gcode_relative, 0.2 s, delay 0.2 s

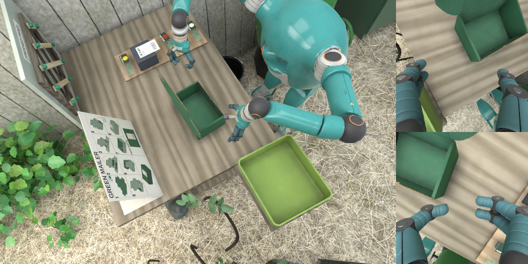R 519 -223 152, 24 17 -96, 42 -90 -6, 42, tips 0 -30 130, 12 29 131, -12 29 131. L 511 175 184, 22 -36 -91, -52 -83 21, 126, tips 0 74 146, 12 -70 147, -12 -70 147. Base. Camera 794 570 1254, -13 -38 -92, -84 54 -11

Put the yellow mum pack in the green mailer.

T1 G91 G1 X0.0 Y0.0 Z0.0 A0.0 B0.0 C0.0 S78.4
T1 M100 (thumb) 0.0 -22.2 14.3
T1 M100 (index) 0.0 26.2 14.3
T1 M100 (middle) 0.0 26.3 14.2
